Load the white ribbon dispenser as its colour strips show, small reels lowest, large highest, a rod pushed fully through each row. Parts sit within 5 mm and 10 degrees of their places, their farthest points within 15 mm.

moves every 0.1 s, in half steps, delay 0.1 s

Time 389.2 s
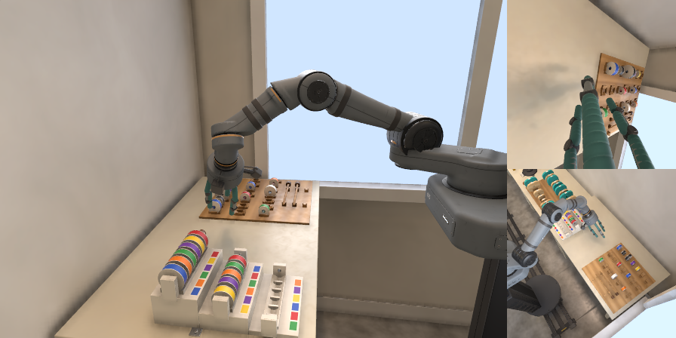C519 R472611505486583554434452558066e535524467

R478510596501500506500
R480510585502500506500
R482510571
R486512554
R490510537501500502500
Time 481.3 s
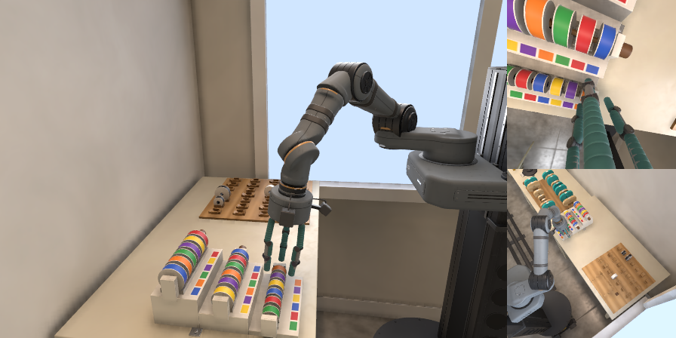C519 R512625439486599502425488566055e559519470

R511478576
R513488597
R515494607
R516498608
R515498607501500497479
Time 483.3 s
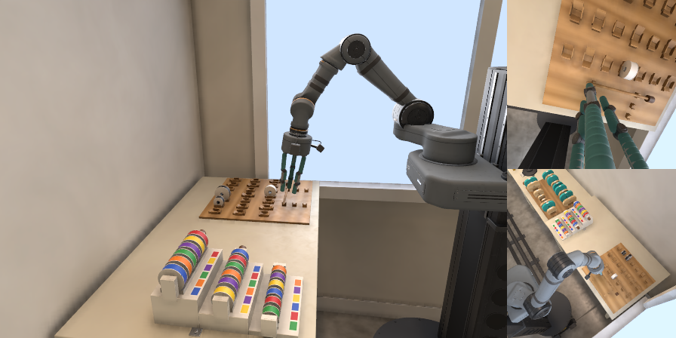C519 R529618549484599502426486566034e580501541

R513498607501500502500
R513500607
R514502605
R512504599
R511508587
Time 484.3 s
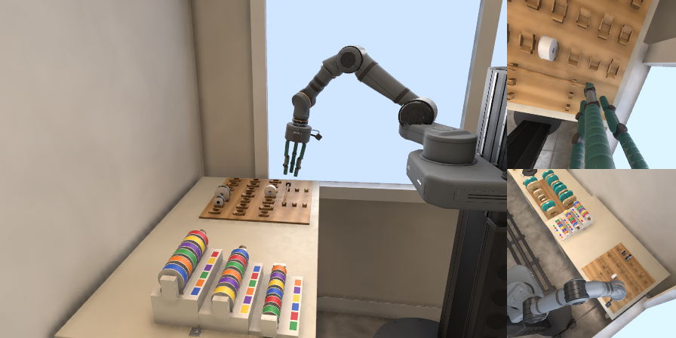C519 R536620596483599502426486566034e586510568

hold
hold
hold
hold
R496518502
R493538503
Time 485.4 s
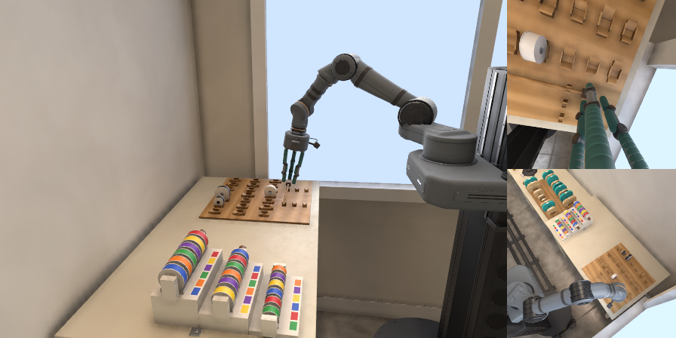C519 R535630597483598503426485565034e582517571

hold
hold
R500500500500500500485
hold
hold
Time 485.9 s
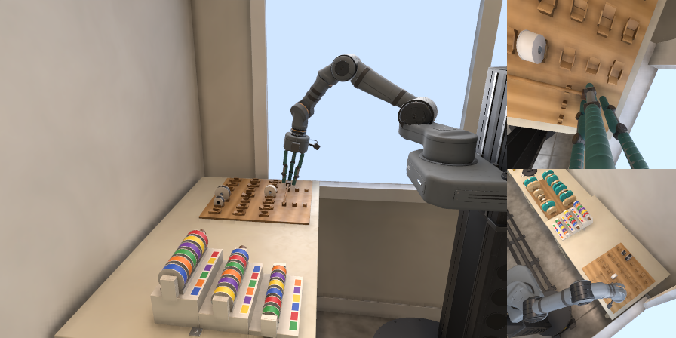C519 R535630597483598503426485565031e582517571

hold
hold
hold
R500500500500500500492
hold
hold
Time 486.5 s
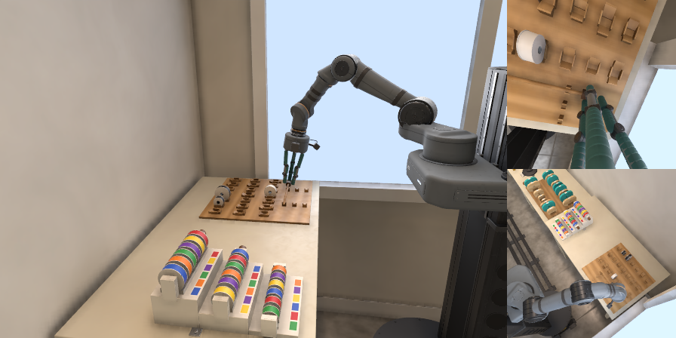C519 R535630597483598503426485565025e582517571

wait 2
R500480500
R500460496
R499460472
R494472446e507478466
R491486417e497480453
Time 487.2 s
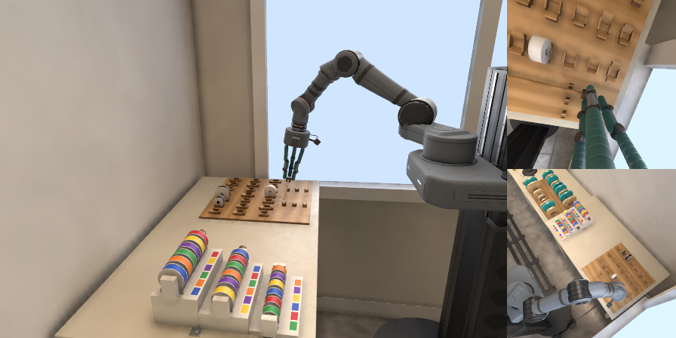C519 R534624593482598503426485566025e584511566

R492496399499500498500
R490502391
R489504389
R490504391498500496500
R490504391
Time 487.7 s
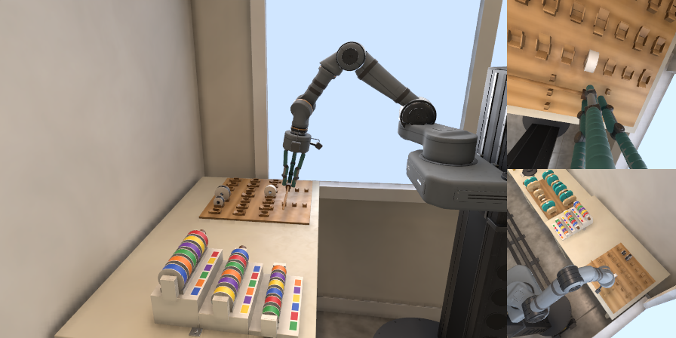C519 R531623565483599503426485565025e579506549

R490504391
R490504391
R490504391499500498500
R488504392
R488504392
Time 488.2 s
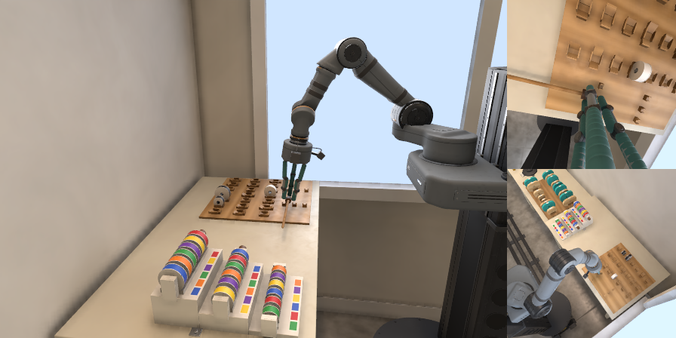C519 R528624536485599503426487566025e573504531

R491506393497500499500
R491508397
R490510406e486514443
R493512423499500498500e488516451
R496510439e487514460
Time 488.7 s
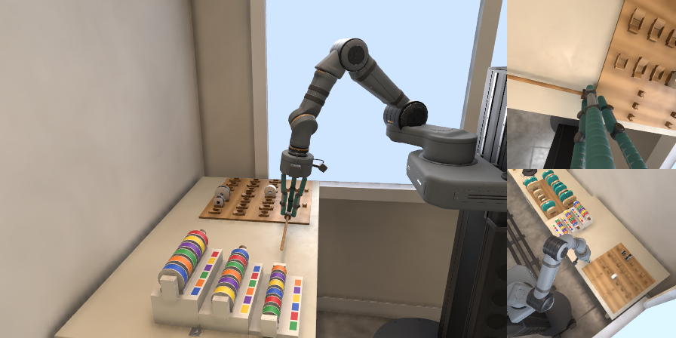C519 R525626508486599503426488566025e569506514

R495508459e491510473
R496506476e496508486
R500504489
R500502496
hold
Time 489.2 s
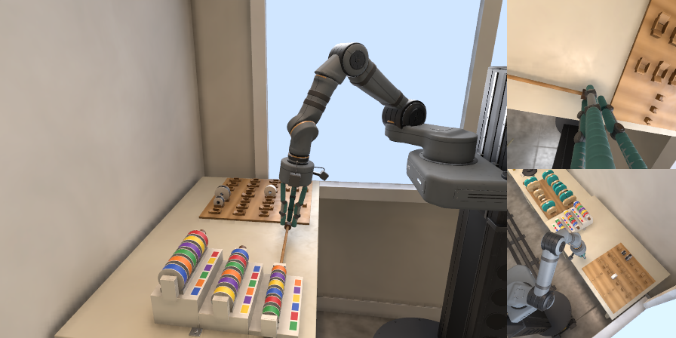C519 R524628500486599502426488566025e567508510

hold
hold
R498500490
R495502478498500501500
R496502476
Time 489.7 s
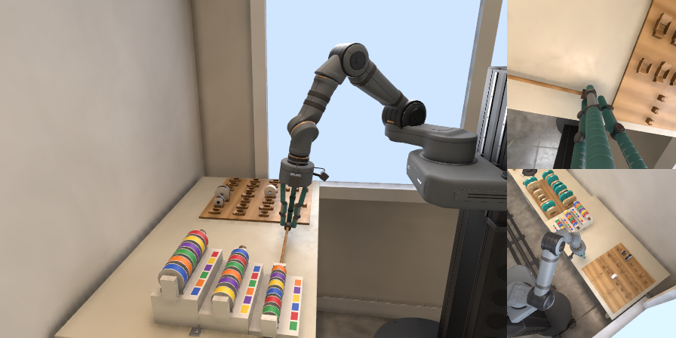C519 R523628498486599502426489566025e567508510

R497500482
R497498484
R496500480
R494500472
R492500460
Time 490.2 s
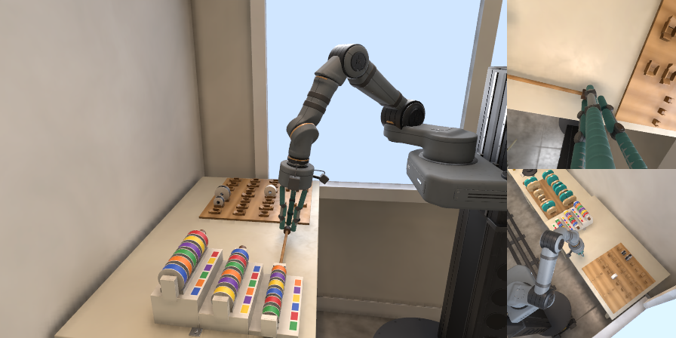C519 R522628492486599502426489566025e566509505

R489500444
R488498431
R485498424
R484498422
R484498422
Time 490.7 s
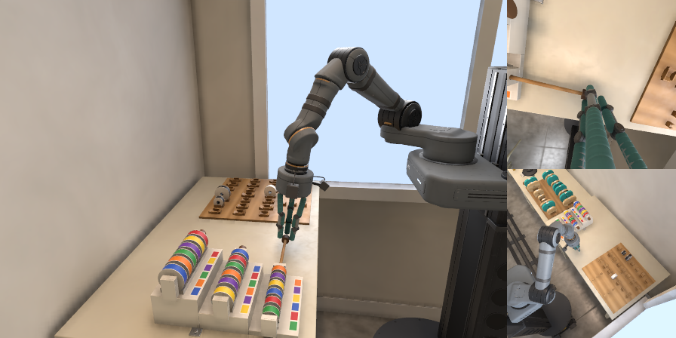C519 R519628477487599502426489566025e563512494

R484496422
R486496428
R488498438
R491500454
R493498468
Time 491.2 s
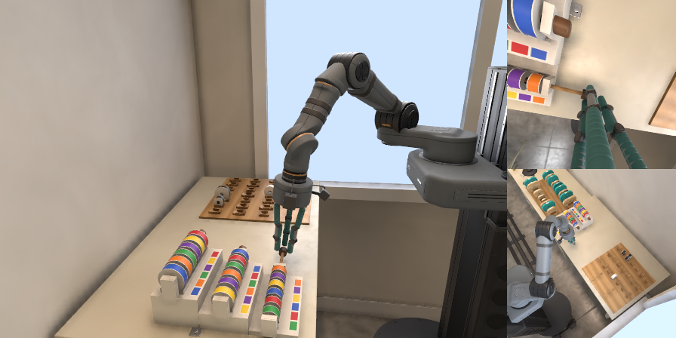C519 R516628461487599502426489566025e561515484

R496498480
hold
hold
hold
R495498474
R493496453
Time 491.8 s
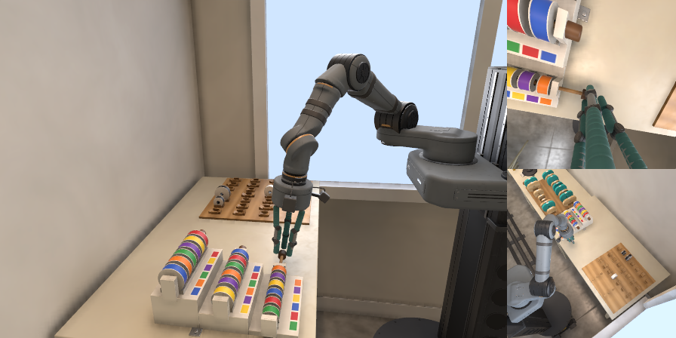C519 R516628459486599502426489566025e561515482

R490496441
R489498444
R492498456
R495498467
R495496478
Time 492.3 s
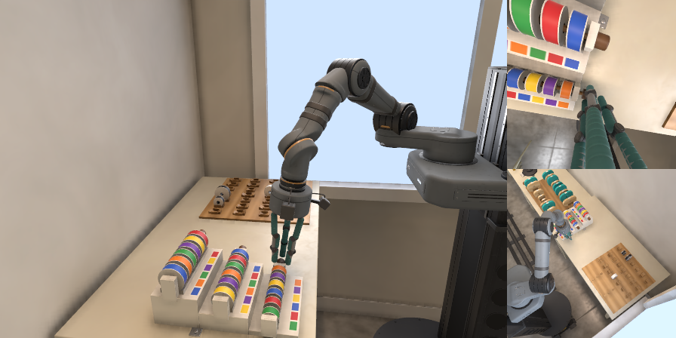C519 R514628448487599502426489566025e559518475

hold
hold
R498498496496498502511
R500498504
R502496510498500501500
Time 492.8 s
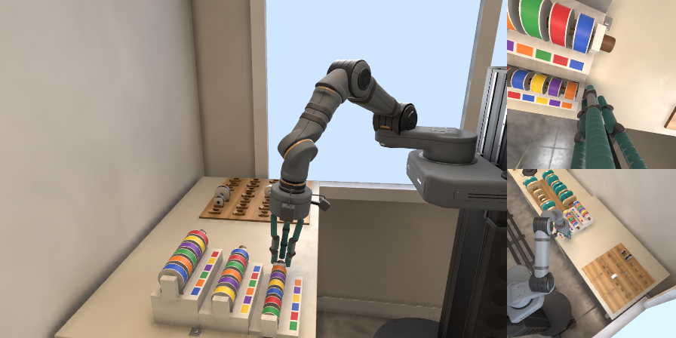C519 R514628447486599501425489566025e559518475

R503494518
R508480523
R511464526
R518444523
R525430524502500499540
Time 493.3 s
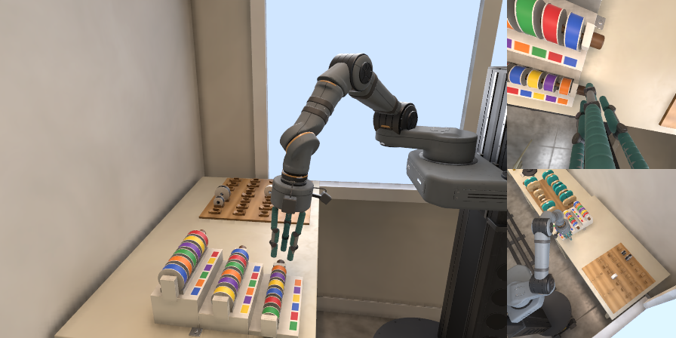C519 R515623451486599501426489566036e562514479

R529424522502500499540
R527428521500500500540e538456534
R522440517500500500540e535468531
R518452512502500499540
R515466509501500497540
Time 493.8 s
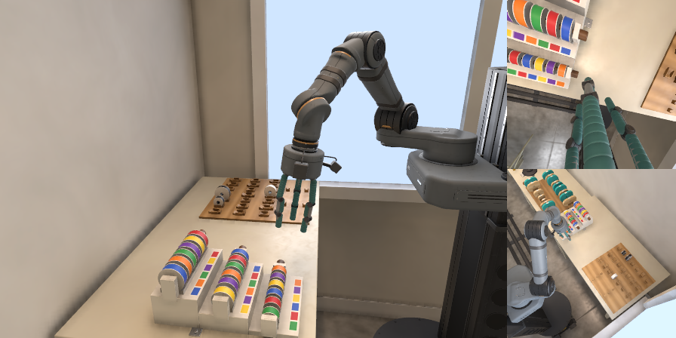C519 R522603457485599501426488566068e573500489

R509480505501500497540
R503490503502500499540
R500498500500500500538
hold
hold
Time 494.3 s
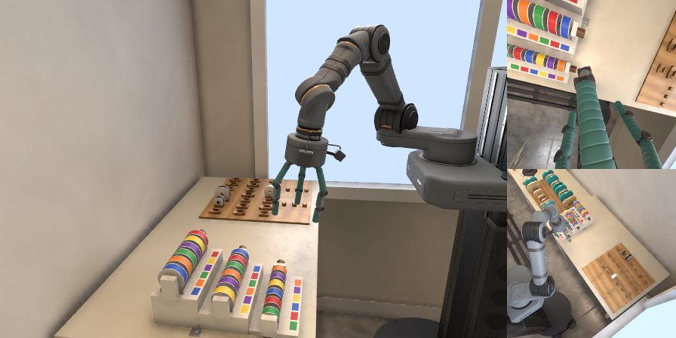C519 R524599458486599501425489566113e574498490

hold
hold
hold
hold
hold
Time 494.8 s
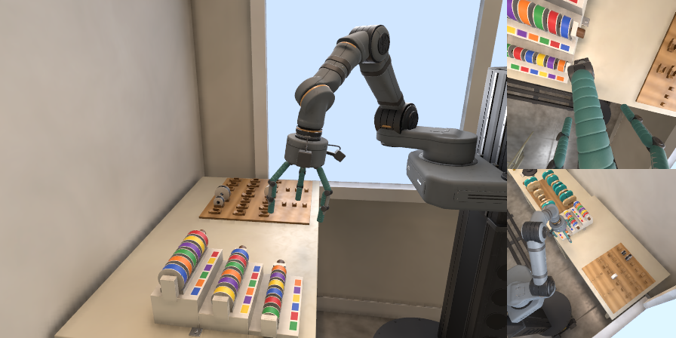C519 R524599458486599501426489566128e574498490

hold
hold
hold
hold
hold
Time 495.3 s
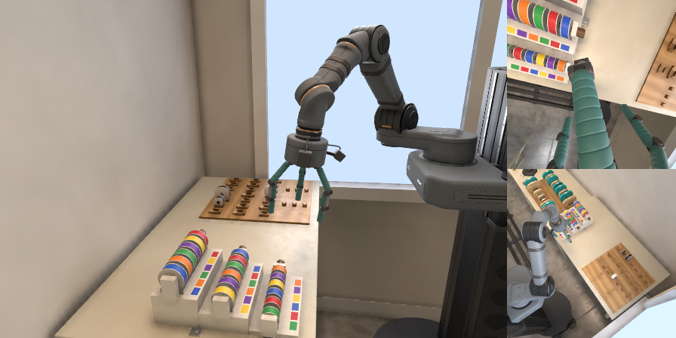C519 R524599458486599501426489566128e574498490

done
